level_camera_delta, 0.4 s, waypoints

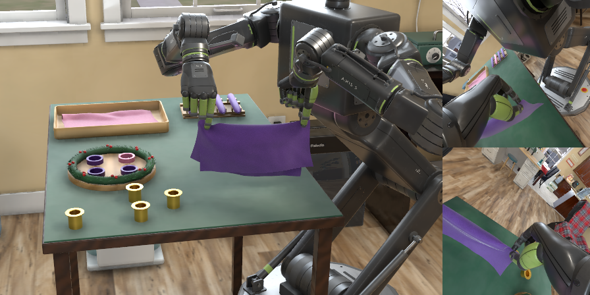R -29 547 1491, -1 100 0, 17 0 -99, 0, tips 16 37 123, 17 52 123, 7 45 62, -10 42 56, -22 42 51. L 192 550 1533, -1 100 0, 16 0 -99, 0, tips 16 -37 124, 17 -51 124, 7 -45 63, -10 -43 56, -22 -42 51. Base. Camera 720, 0 38 93, 100 -1 0

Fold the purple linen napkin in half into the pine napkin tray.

R500483500500500500500t501508497i501495498m500500500r500500500l500500500 L500484501500500499500t500490497i501508497m500500500r500500500l500500500 B500500500
